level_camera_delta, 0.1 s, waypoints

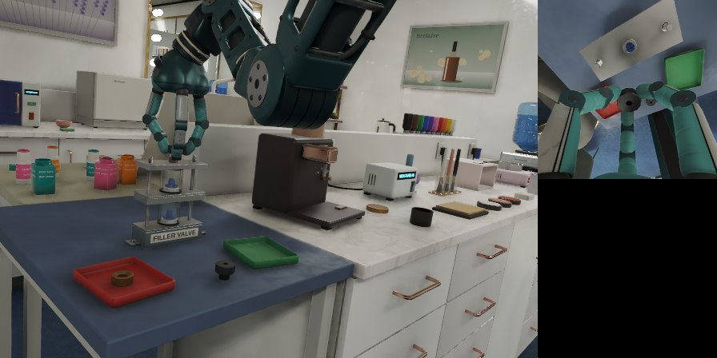R -150 95 737, 0 100 0, 98 0 -22, 24, tips 0 -18 151, 19 11 151, -19 11 151. Camera 1160, 2 18 98, 99 -11 0

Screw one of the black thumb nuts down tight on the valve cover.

R462489520501494501486t500523486i470483480m531482479
